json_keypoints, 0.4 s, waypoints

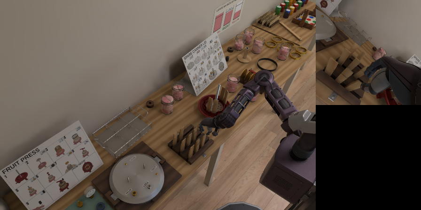R 473 -69 169, 0 0 -100, 100 -8 0, 20, tips 12 23 104, 20 56 106, 6 56 105, -8 33 56, -18 33 50. Base. Camera 105 755 1331, 44 -51 -74, -76 -65 0
{"arm": {"points": [473.5, -68.5, 289.5, 453.2, -67.1, 169.5, 493.4, -70.3, 169.4], "thumb": [12.4, 22.8, 104.4], "index": [19.6, 55.6, 105.6], "middle": [5.5, 55.7, 105.3], "ring": [-8.1, 33.4, 55.7], "little": [-17.9, 32.7, 49.9]}, "base": [0.0, 0.0, 0.000]}

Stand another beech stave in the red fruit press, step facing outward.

{"arm": {"points": [476.6, -74.6, 246.6, 456.6, -72.8, 126.6, 496.8, -76.4, 126.6], "thumb": [12.4, 23.0, 104.4], "index": [19.6, 55.6, 105.7], "middle": [5.5, 55.7, 105.4], "ring": [-8.1, 33.3, 55.7], "little": [-18.1, 32.9, 50.3]}, "base": [0.1, -0.1, 0.000]}
